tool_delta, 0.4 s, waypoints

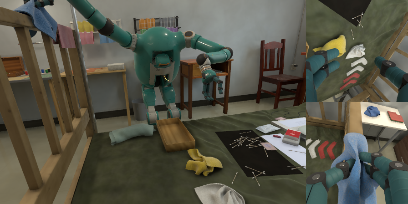R -422 -163 704, -2 61 -79, -95 -26 -17, 2, tips 0 -8 142, 12 11 144, -12 11 147. L 315 283 886, 13 74 -66, 47 -63 -62, 59, tips 0 39 146, 12 -37 147, -12 -38 147. Base. Camera 597, -2 32 95, 100 6 0

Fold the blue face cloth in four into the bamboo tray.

R520472473490503487498t500513494i500489496m500483492 L500500500500500500501t500500500i500500500m500500500
